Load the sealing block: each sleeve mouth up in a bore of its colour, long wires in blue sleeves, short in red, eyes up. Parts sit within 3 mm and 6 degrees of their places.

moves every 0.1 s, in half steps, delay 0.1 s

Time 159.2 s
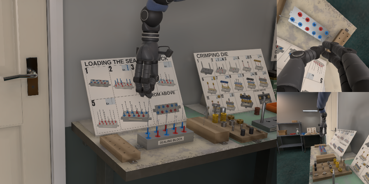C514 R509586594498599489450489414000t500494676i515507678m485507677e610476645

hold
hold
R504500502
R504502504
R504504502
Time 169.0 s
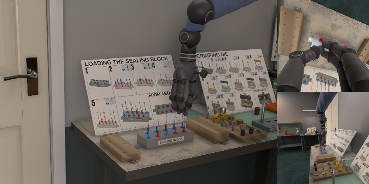C514 R542606602498599489428491431000t500493676i515506678m485505677e632487667

hold
R502496498
hold
Rt500504498i500496498m500496498
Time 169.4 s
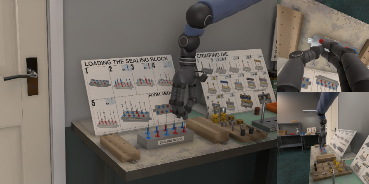C514 R543608602498599490429491431000t500493676i515506678m485505677e632488667

Rt500501499i500499499m500499499
Rt500499500i500501500m500501500
Rt500498500i500502500m500502500
Rt500497500i500503500m500504500
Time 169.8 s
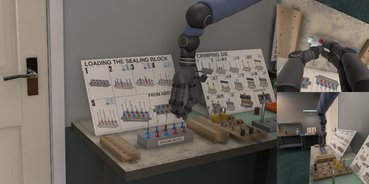C514 R543608602498599490429491431000t500492676i515507678m485506677e632488667

Rt500496500i500504500m500505500
Rt500491500i500509500m500509500
Rt500493500
Rm500506501
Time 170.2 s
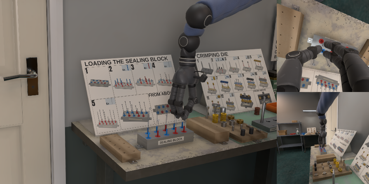C514 R543608602498599490429491431009t500483676i515515678m485514677e632488667

Rt500499501
R500494498
R500480498
R502460496
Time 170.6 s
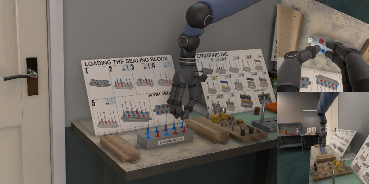C514 R542607602498599490429491431012t500482677i515517678m485517678e632487667

R502434496e515468492
R502418498e519460490
R500430498e515468492
R500454498e510482495
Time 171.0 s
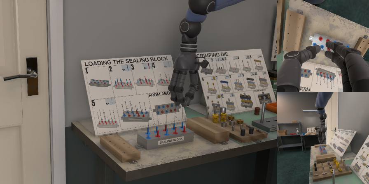C514 R543593602497599490429491431012t500482677i515517678m485517678e635481666

R500478498500500498500t500499500e504494498
hold
hold
hold
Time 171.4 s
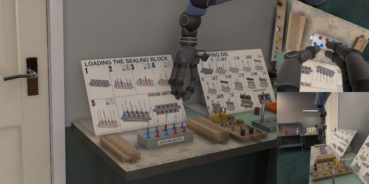C514 R543590602498599489428491431013t500482677i515517678m485517678e637478665

R493488491504500502500t500496500i500504500m500504500
R484478484509500505500t500488500i500512500m500513500
R473464473515500506500t500480500i500520500m500520500
R464454466521502508500t500476500i500524500m500525500
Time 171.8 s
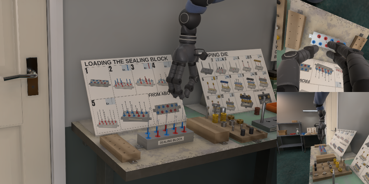C514 R539586600495600495429493430036t500470677i515528678m485528678e633474660

R460450462523502510500i500518500m500518500e455448437
R462454464521502510500e461448436
R471464473517502506500e472456445
R482476482511500505500e481466458
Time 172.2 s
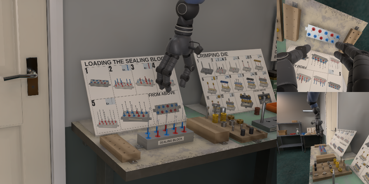C514 R531577594490599509428499431069t500454677i515545678m485545678e626465649

R493488491506500503500e492482479
R500494496
hold
hold
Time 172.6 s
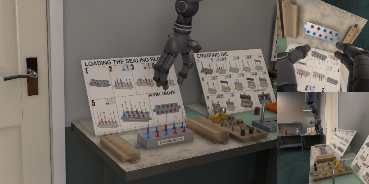C514 R530575592488598513428500431070t500453677i515545678m485545678e624460643

hold
hold
hold
hold
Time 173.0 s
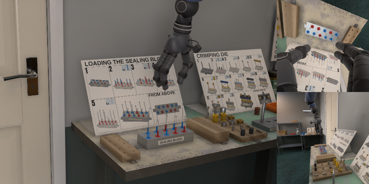C514 R530575592488598513428500431070t500453677i515545678m485545678e624459643

hold
hold
hold
hold
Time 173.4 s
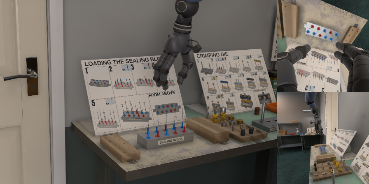C514 R530575592488598513428500431070t500453677i515545678m485545678e624459643

done
